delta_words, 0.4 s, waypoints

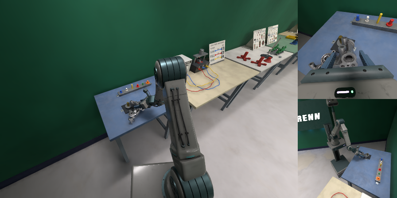R -81 644 596, -68 62 39, 52 3 85, 76. Camera 1526, 0 70 71, 100 0 0

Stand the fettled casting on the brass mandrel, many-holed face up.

R left 1 away 1 close 40
